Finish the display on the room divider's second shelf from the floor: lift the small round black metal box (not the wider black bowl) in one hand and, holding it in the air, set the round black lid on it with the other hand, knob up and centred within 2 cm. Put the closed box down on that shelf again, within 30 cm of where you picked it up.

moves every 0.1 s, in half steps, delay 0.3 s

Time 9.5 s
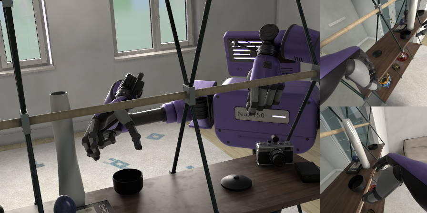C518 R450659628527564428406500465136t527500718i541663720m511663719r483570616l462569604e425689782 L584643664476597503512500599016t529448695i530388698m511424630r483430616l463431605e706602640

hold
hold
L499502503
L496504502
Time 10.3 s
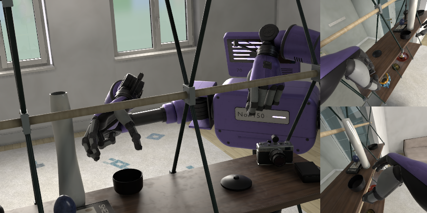C518 R450659628527564428406500465136t527500718i541663720m511663719r483570616l462569604e425689782 L583644664476597503511500599016t529448695i530388698m511424630r483430616l463431605e705601641

L461530479504484494500e459478521
L458530472504480494500e455474527
L459532465502478495500e451472533
L460530456498476496500e451472538
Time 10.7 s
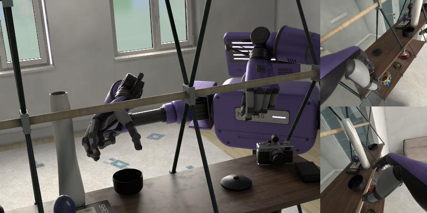C518 R450659628527564428406500465136t527500718i541663720m511663719r483570616l462569604e425689782 L576649661481598505503496600016t529448695i530388698m511424630r483430616l463431605e699596646

L464526450495474498500e452472540
L471518445494472500500e452472542
L476512443490472502500e457474542
L482506442489474505500e461478540
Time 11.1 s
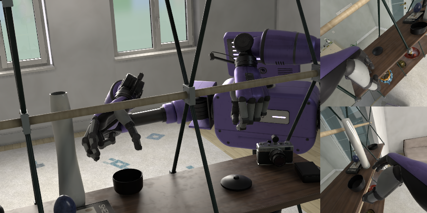C518 R450659628527564428406500465136t527500718i541663720m511663719r483570616l462569604e425689782 L568656652486599505485493599016t529448695i530388698m511424630r483430616l463431605e689588656

L486500445489478505500e463482537
L491496454489482505500e467486529
L495494463489486505500e470492521
L498494475491490504500e475498513
